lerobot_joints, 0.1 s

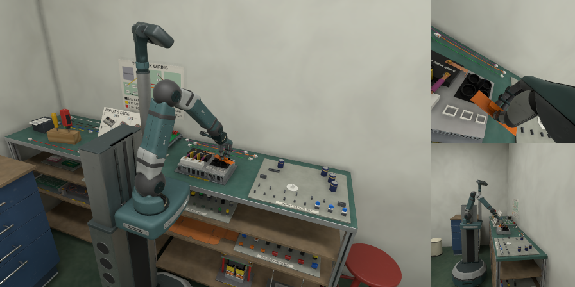R joints -73 11 123 8 4, 190 479 147, -4 2 -100, 35 94 0, 8, tips 15 35 124, 24 57 126, 6 57 125. Torso joints 608. Base. Camera 593 -719 867, -32 83 -45, 93 37 4
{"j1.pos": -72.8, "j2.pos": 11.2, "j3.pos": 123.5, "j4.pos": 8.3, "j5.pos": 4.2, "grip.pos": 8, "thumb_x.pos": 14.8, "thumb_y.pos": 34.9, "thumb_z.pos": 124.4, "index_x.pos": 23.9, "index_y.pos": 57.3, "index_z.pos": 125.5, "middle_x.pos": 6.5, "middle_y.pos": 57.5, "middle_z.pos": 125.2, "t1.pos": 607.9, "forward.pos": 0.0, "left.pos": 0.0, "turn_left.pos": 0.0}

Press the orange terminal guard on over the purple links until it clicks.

{"j1.pos": -72.9, "j2.pos": 11.1, "j3.pos": 123.5, "j4.pos": 8.3, "j5.pos": 4.3, "grip.pos": 0, "thumb_x.pos": 15.2, "thumb_y.pos": 45.0, "thumb_z.pos": 121.4, "index_x.pos": 22.9, "index_y.pos": 52.1, "index_z.pos": 123.9, "middle_x.pos": 6.1, "middle_y.pos": 52.5, "middle_z.pos": 123.1, "t1.pos": 607.9, "forward.pos": 0.0, "left.pos": 0.0, "turn_left.pos": 0.0}
